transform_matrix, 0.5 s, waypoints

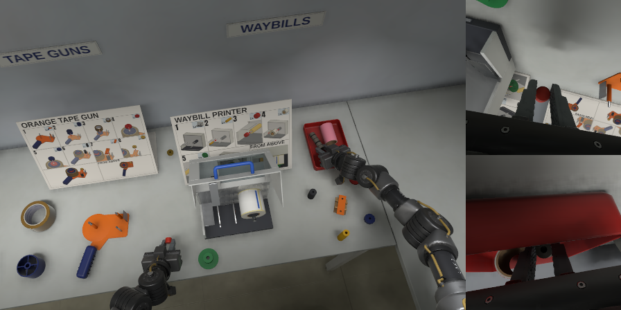R 744 -416 20, 74 1 -67, -1 100 0, 21. L 611 254 117, 64 -30 -71, 34 94 -9, 20. Camera 300 134 1293, 40 -16 -90, -40 -92 -2
right matrix: -0.671 -0.013 0.741 0.744 -0.013 1.000 0.007 -0.416 -0.741 -0.005 -0.671 0.020; gripper: 0.021
left matrix: -0.688 0.339 0.642 0.611 0.184 0.937 -0.297 0.254 -0.702 -0.086 -0.707 0.117; gripper: 0.020

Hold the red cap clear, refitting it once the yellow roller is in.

right matrix: -0.670 -0.016 0.742 0.744 -0.019 1.000 0.005 -0.415 -0.742 -0.011 -0.670 0.019; gripper: 0.031
left matrix: -0.688 0.331 0.646 0.611 0.180 0.940 -0.291 0.254 -0.703 -0.084 -0.706 0.117; gripper: 0.000
